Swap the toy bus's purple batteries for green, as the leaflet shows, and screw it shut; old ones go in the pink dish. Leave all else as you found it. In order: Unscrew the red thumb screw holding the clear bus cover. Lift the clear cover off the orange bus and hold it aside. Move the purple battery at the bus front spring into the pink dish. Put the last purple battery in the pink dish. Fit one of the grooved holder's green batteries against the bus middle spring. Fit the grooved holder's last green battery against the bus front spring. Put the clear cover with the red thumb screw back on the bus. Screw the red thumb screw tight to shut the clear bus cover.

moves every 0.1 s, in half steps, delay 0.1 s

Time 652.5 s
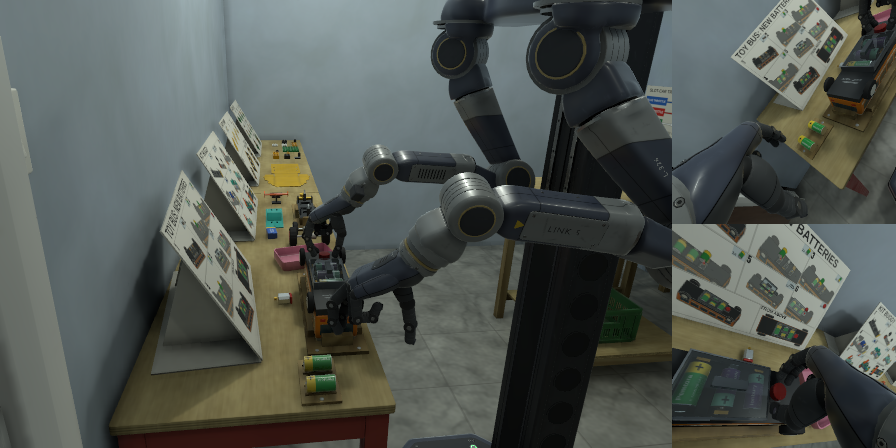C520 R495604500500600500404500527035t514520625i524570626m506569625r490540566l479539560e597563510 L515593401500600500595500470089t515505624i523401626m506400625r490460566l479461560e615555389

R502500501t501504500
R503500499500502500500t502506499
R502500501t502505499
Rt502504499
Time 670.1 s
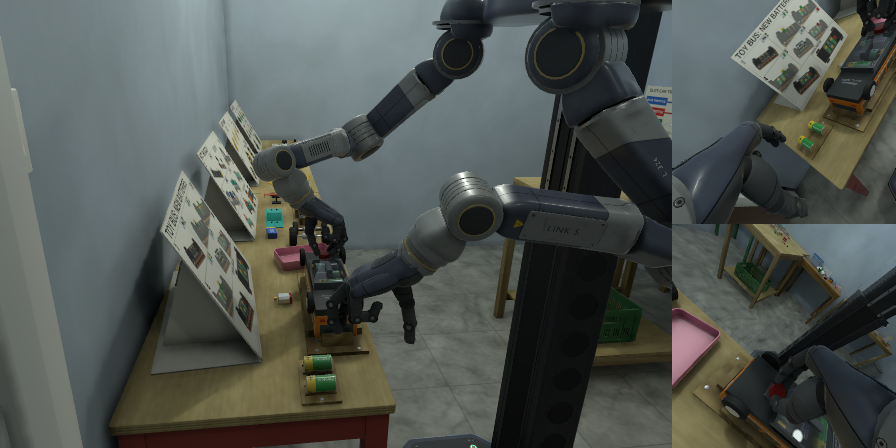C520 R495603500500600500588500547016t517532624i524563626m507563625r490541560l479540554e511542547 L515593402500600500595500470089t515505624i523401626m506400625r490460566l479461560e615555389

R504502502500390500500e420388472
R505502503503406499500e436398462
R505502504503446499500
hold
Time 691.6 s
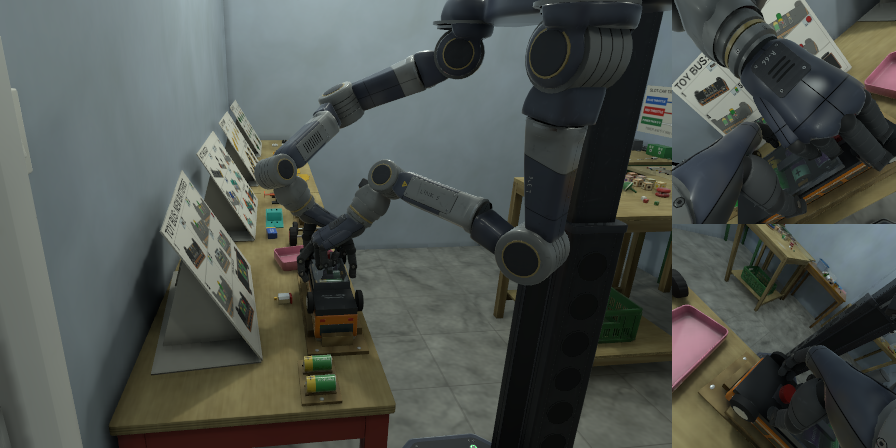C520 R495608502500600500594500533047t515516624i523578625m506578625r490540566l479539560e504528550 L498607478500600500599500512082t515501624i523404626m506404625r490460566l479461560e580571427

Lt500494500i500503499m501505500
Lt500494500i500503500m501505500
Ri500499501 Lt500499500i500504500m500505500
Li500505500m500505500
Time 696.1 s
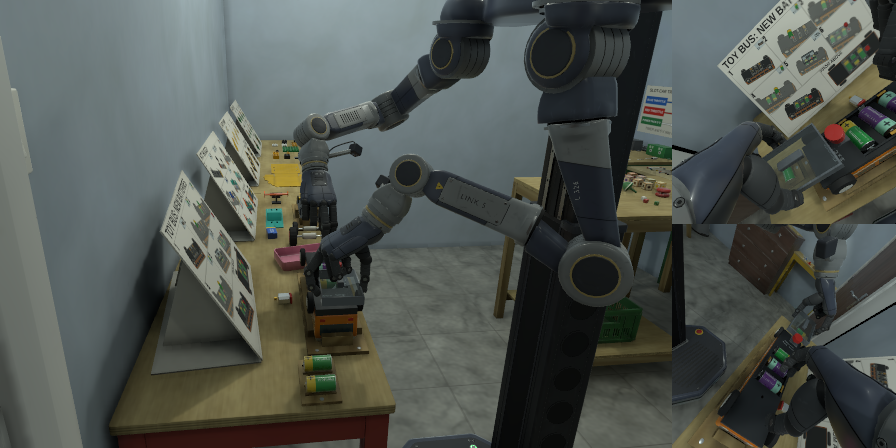C520 R495593501500600501499501400063t515508625i523586626m506586625r490540566l479539560e542534585 L504596437500600500600500509067t515494625i524411625m506411625r490458556l478458551e596567401

R503502495500600500500e582540500 L522502401500504500500e552470452
R504502491500596500500 L529508409500506500500e557460448
R504502491500594500500e584586443 L540514417500508500500e562450441
R503504490503594499500e577596415 L549524426500510500500e567440441
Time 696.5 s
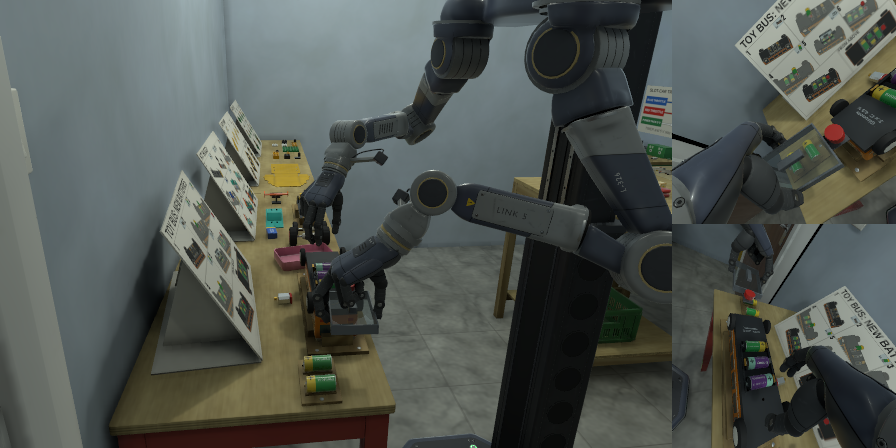C520 R496593499501600500439500421063t515508625i523586626m506586625r490540566l479539560e555542584 L509598419500600500600500505067t515494625i524411625m506411625r490458556l478458551e606561393

R502504487504598495500 L555542438500512500500e566432448
R500504487504602493500e526578388 L553558450500512500500e554436458
R500506487504606493500e486558397 L538568467500508500500e531462477
R503508486504604491500e485552381 L520570486500504500500e511488496
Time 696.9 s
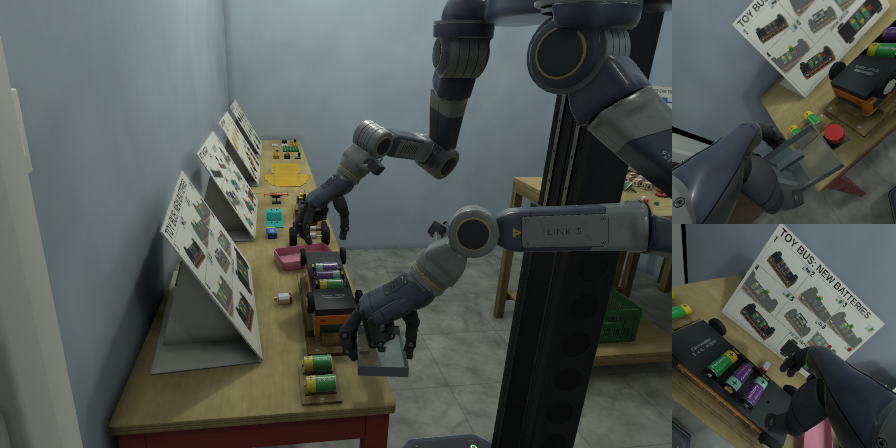C520 R495594496504600499401504483063t515508625i523586626m506586625r490540566l479539560e568561563 L520608406500600500600500496067t515494625i524411625m506411625r490458556l478458551e619548382

R503508488502588492500e503544375 L509552495
R505506489499570493500e515530383 L503530499
R506506492499560493500 L503520504
R511510492499564493500 L503514504
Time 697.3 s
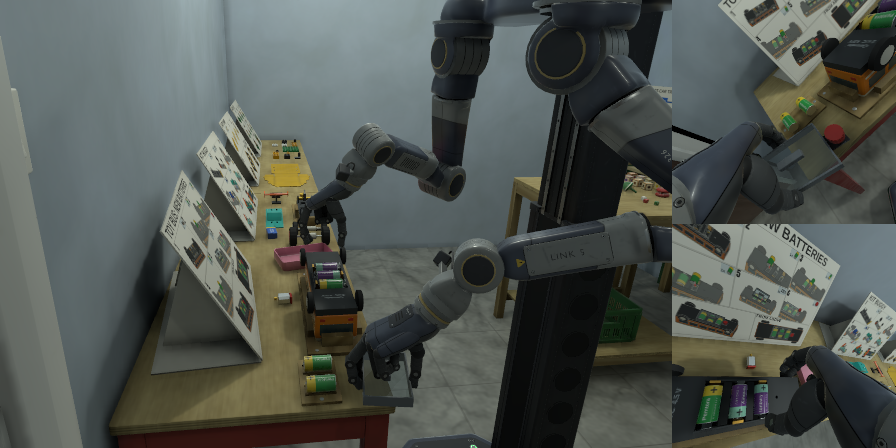C520 R495595493507600494413509549063t515508625i523586626m506586625r490540566l479539560e570571531 L521618405500600500600500495067t515494625i524411625m506411625r490458556l478458551e620547382

R512510490499574493500 L502506501t504451487i498526498m500525495r500499500
R508508488497580492500
R504512487495584496500e508450352
R503522488495584497500e499438366
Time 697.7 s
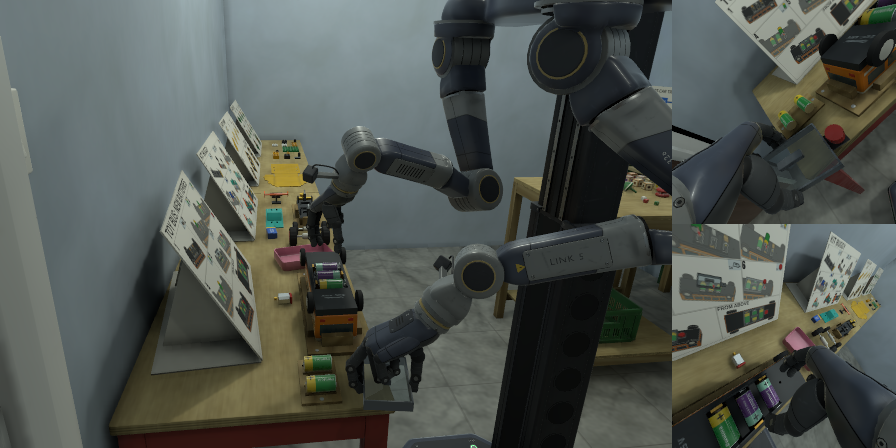C520 R496596491507599488449514585063t515508625i523586626m506586625r490540566l479539560e577567503 L522619405500600500600500495067t515494625i523411626m506411625r490457556l478458551e620547382

R504530491496564498500e493452410
R504534495498536499500
R504526502498516499500
hold
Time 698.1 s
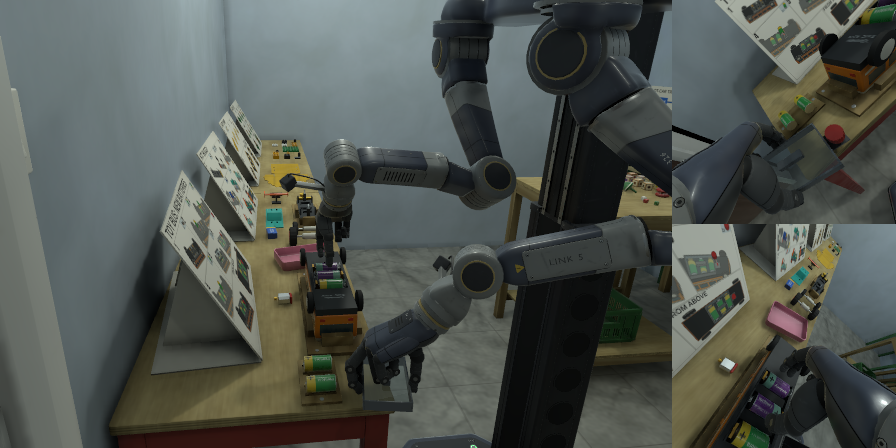C520 R497603488502599483488517598063t515508625i523586626m506586625r490540566l479539560e576558483 L521619405500600500600500495067t515494625i523411626m506411625r490457556l478458551e620547382

R504502502
hold
hold
R502506501
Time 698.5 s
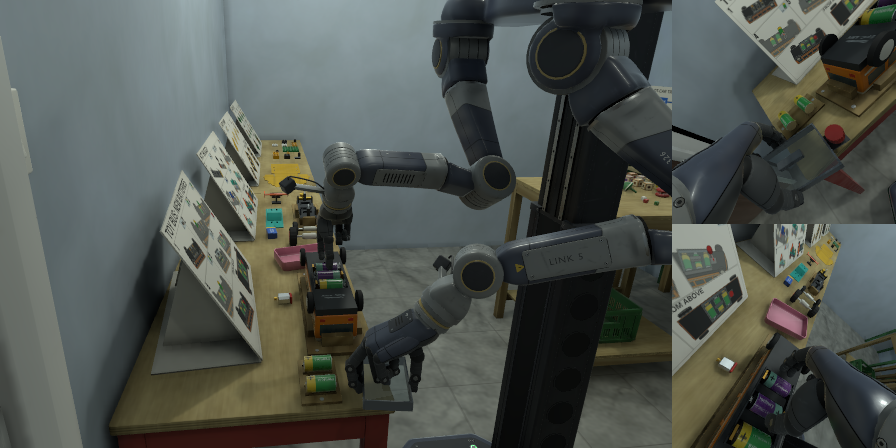C520 R497603488502598483488517598063t515508625i523586626m506586625r490540566l479539560e576558483 L521619405500600500600500495067t515494625i523411626m506411625r490457556l478458551e620547382

R502518501
R503518490
R504510478
R506504474
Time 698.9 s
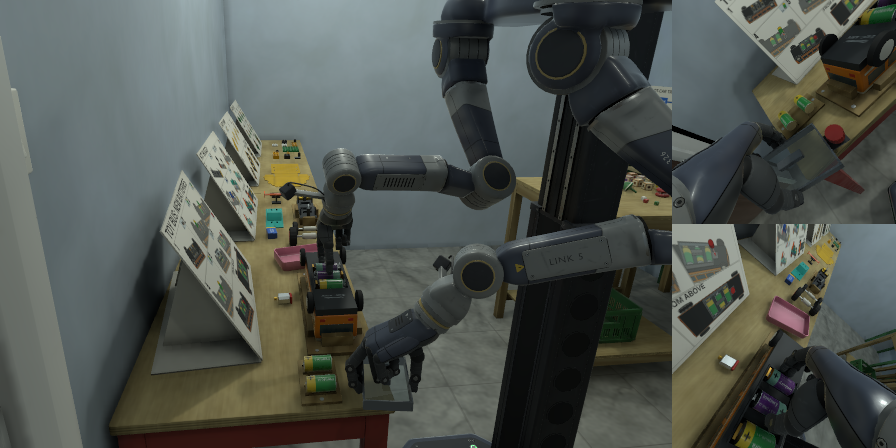C520 R497606487502599483488517598064t515508625i523587625m506586625r490540566l479539560e576558483 L522619405500600500600500495067t515494625i523411626m506411625r490457556l478458551e620547382

R504504478
R504504478i500496500
R504506478i500493500m500494500
R504504478i500491500m500491500
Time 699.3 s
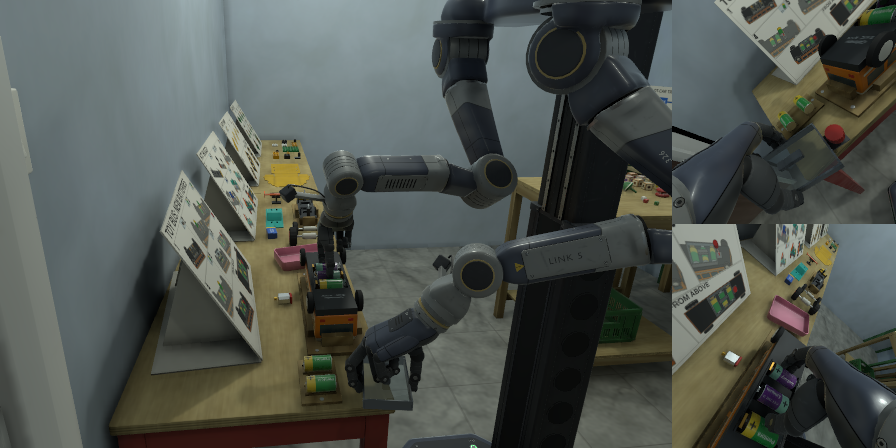C520 R497606484502599485488515598071t515508625i524593625m507593625r490540566l479539560e576557482 L521619405500600500600500495067t515494625i523411626m506411625r490457556l478458551e620547382

R505502476496498500500i500489501m500489501
R505500476i500487501m499487501
R505498476i499485501m499484500
R504498478i499482501m499482500
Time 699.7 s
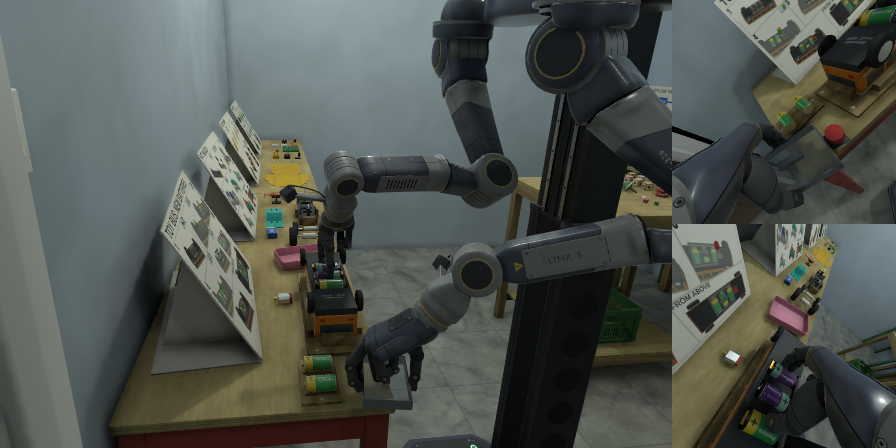C520 R497605484502599486488514598073t515508625i525594625m507595625r490540566l479539560e577556481 L521619406500600500600500495067t515494625i523411626m506411625r490457556l478458551e620547382

R505500476i499481500m499480499
R504500473i499480500m499479499
R505500471i499480500m499479498
R507500468i498480500m499478498
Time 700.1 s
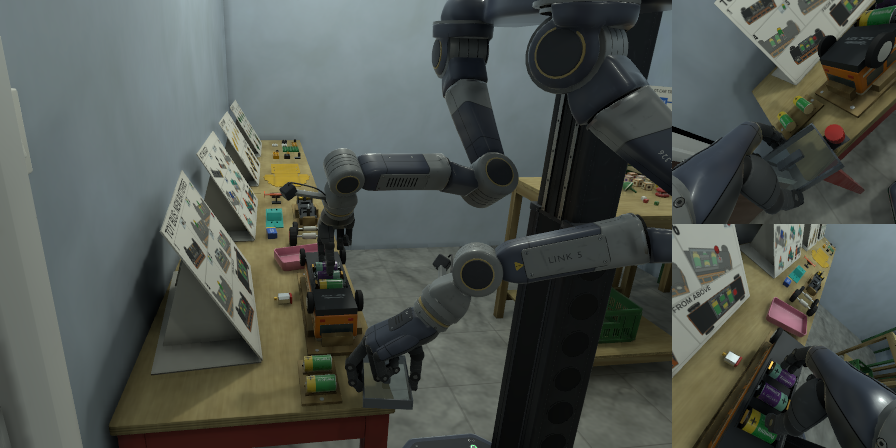C520 R497604483501599486489514598069t515508625i524591625m506593626r490540566l479539560e576556481 L522619406500600500600500495067t515494625i523411626m506411625r490457556l478458551e620547382

R506502465i498480499m499477497
R506504465m499477497
R508506466m500477497
R507510468i499487499
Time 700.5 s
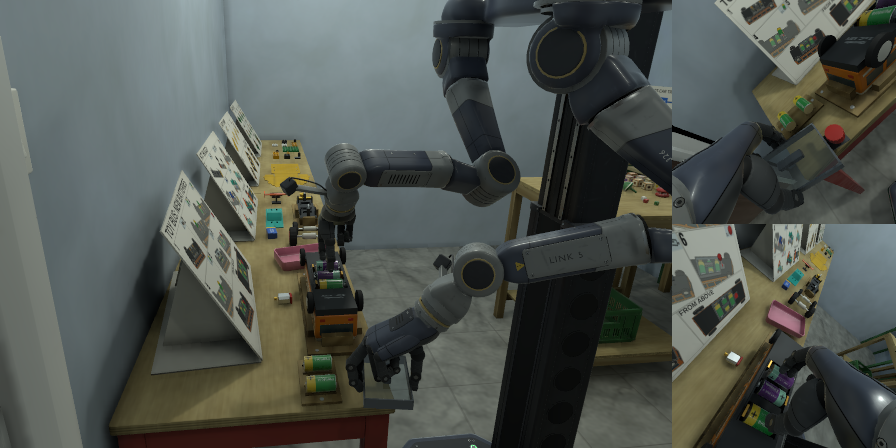C520 R498601480501599487488513598056t515508625i523580625m506576623r490540566l479539560e576555479 L522619405500600500600500495067t515494625i523411626m506411625r490457556l478458551e620547382

R504506478i499489500m501506502
R504502482m500515503
R503498484m500515502
R501488498i501506501m500509501e503486486
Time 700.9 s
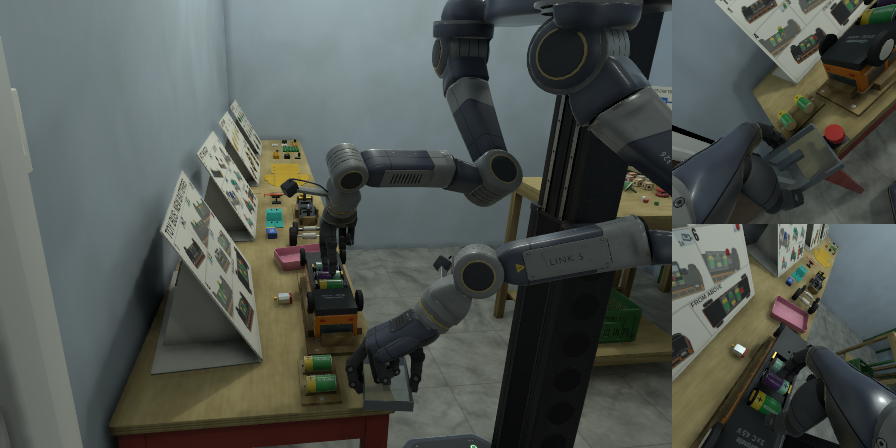C520 R498601476502599484487516598054t515508625i522572625m506582625r490540566l479539560e577554478 L522619405500600500600500495067t515494625i523411626m506411625r490457556l478458551e620547382

R501482507i501513501m500504500e504482482
R501484512i501512500e503488488
R501488516i500507500
R500492513
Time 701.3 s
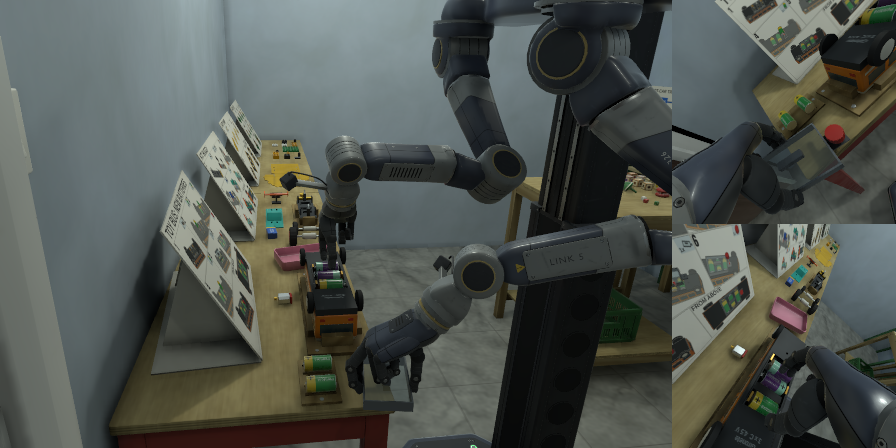C520 R498598477502599483487517598062t515508625i523584626m506586625r490540566l479539560e577551475 L522619405500600500600500495067t515494625i523411626m506411625r490457556l478458551e620547382

Ri500501500
hold
hold
R500506518494500499500t500506500i500496500m500494500
R499512535489500499500t500512500i500489500m500488500
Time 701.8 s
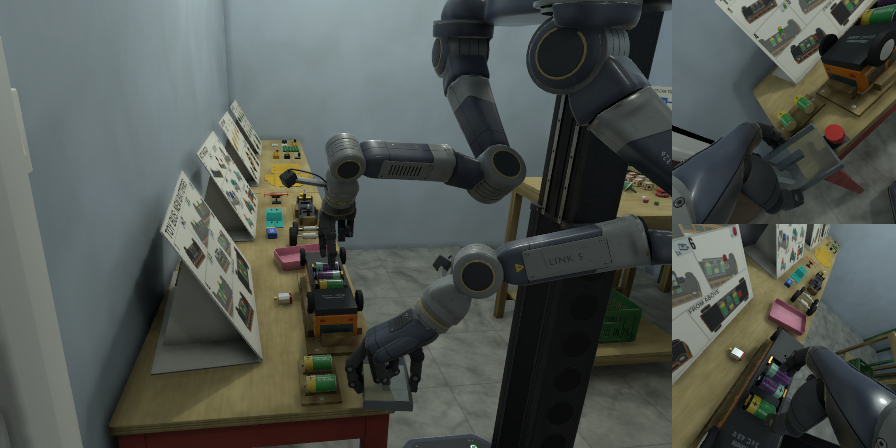C520 R498598479502598482487518598063t515508625i523585626m506586625r490540566l479539560e577552476 L521619405500600500600500495067t515494625i523411626m506411625r490457556l478458551e620547382

R499512539487500498500i500489500m500488500
R498510532489500499500t500500499i500500499m500499500
R498512528489500499500t500505499i500498499m500498499r500500499l500500499
R499516524487500498500t500502500i500496500m500497500r500500501l501500500
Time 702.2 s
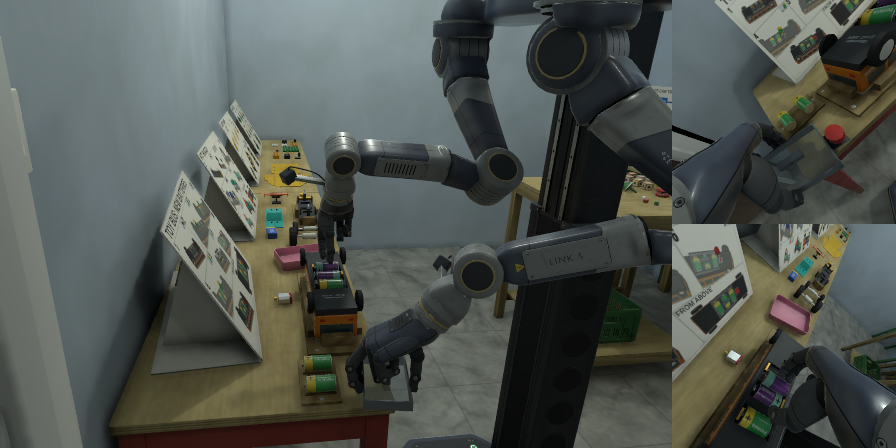C520 R497600486503597474488526596046t515516624i523578625m506576625r490540566l479539560e577554478 L521619405500600500600500495067t515494625i523411626m506411625r490457556l478458551e620547382

R500520518487500498500t500504500i500495500r500500501l501500500
R501522512491500500500t500499500i500501500m500501500
R501522507496500500500t500505500i500499500m500498500r500500499l500500499
R502520501t500502500m500499500r501500500l499500500
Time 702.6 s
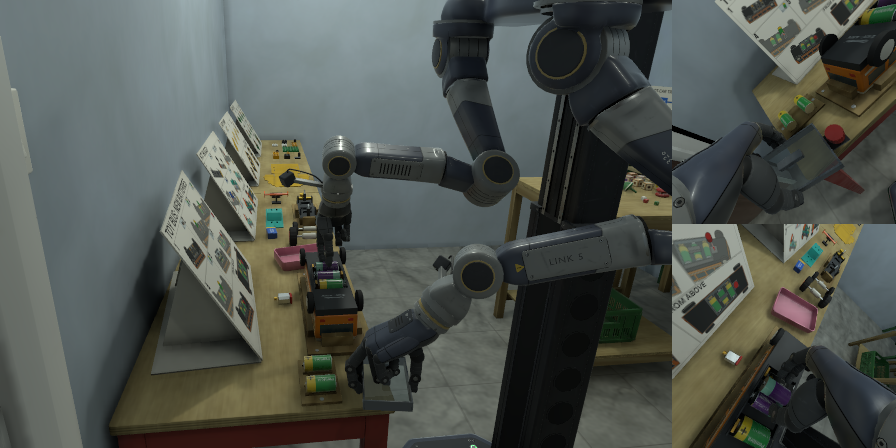C520 R497604488504594467488533594039t515520624i523574625m506573625r490540566l479539559e577555479 L521619405500600500600500495067t515494625i523411626m506411625r490457556l478458551e620547382

R504512497t500502500i500498500
R504506493t500506499i500496499m500497499r500500498l500501499
Rt500499500i501500500m500502501r499500500l501500500
hold
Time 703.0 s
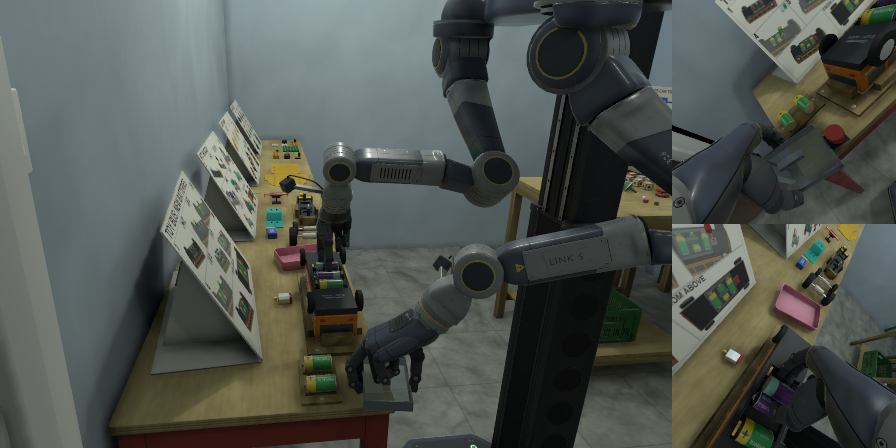C520 R497607488504594467488534593033t515523624i523572625m506570624r491540566l478539559e577555480 L522619405500600500600500495067t515494625i523411626m506411625r490457556l478458551e620547382

Ri500502501r500500501
Rt500498501m500504501
Rt500503501i500496500m500498501
R502500505496500500500t500505501i500494500m500496501 Lt505452487i497526497m500525495
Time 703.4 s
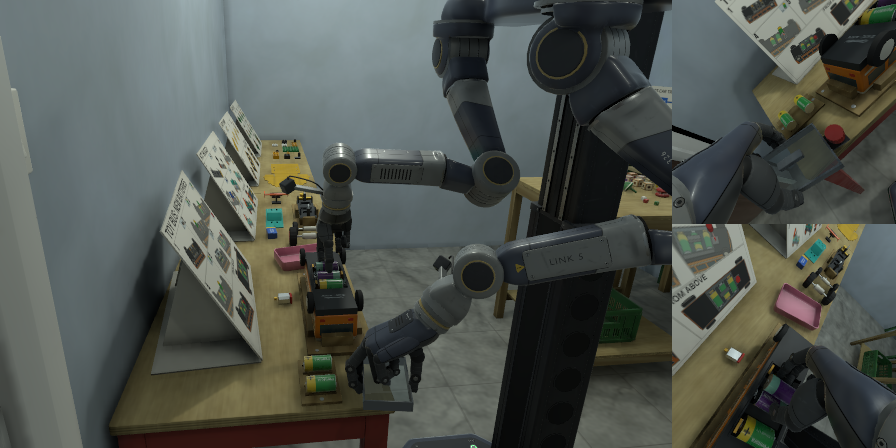C520 R497607487504594467488534593035t515521624i524572626m506570625r490540566l479539559e577555479 L522619405500600500600500495067t515494625i523411626m506411625r490457556l478458551e620547382

R501502507494500499500t500506500i500494500
R501502507496500500500t500508499i500495500m500499500
Rt500509499i500494500
R500502504t500504499i500499500m500499500
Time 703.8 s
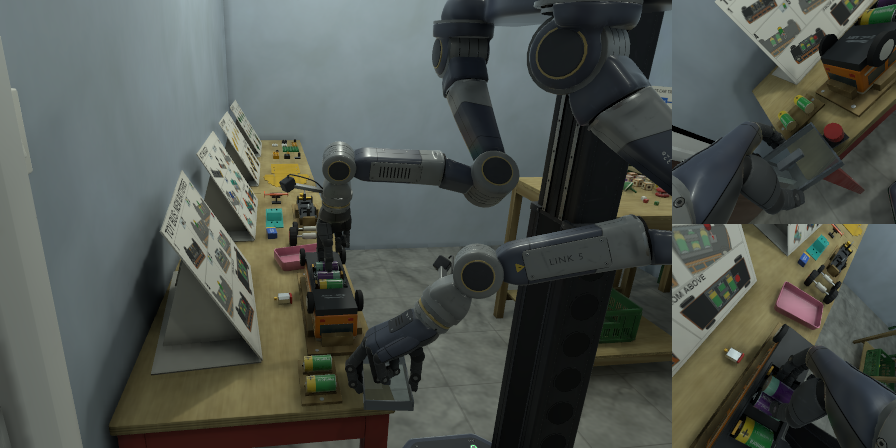C520 R497607488505593464488537592027t515524625i524566626m506566626r490540566l479539559e577555480 L522619405500600500600500495067t517494625i522411625m506411625r490457556l478458551e620547382

Rt501508498i499497499m500496499
Rt501511497i499496498m500495498r500501498l500501498
Rt502513497i499495498m500495498r500500497l500500497
R503502504
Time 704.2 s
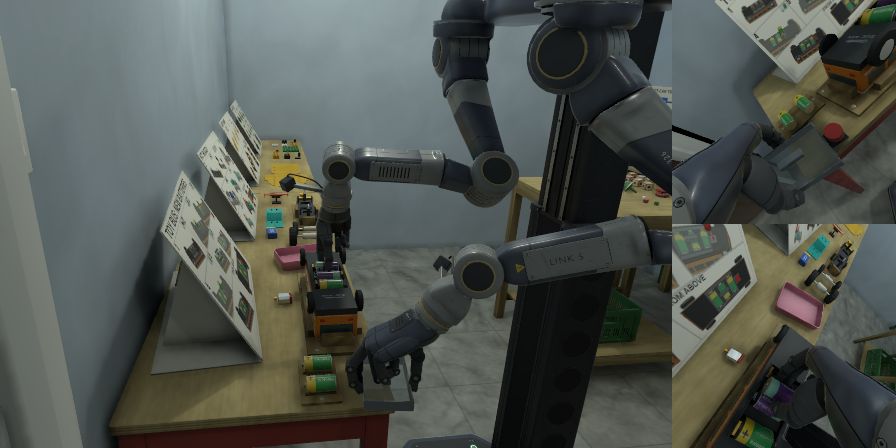C520 R497607488505593463488537592023t514526625i523563625m506564625r490540565l479539558e577555480 L522619405500600500600500495067t517494624i522411625m506411625r490457556l478458551e620547382

Rt501510498i500497499r500500497l500500498 Lt502452487
Rt501511498
R501500503t501512497r500501498l500501498
R503494504504500500500
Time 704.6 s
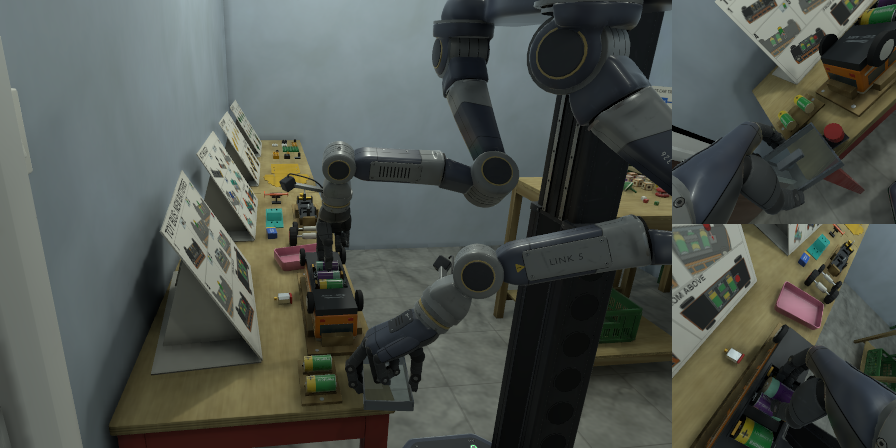C520 R497607488504593463488537592023t515526625i524563625m506564625r490540561l478539556e577555480 L522619405500600500600500495067t516494624i522411625m506411625r490457556l478458551e620547382

R503486504509500500500t501514497i499495499m500495499r500501498l501501498
R501466503514500503500
R501452503521500503500t501514496i499492498m500493497r500501498l500501498
R501464503516500503500t501515496m500491497r499501498e498500499
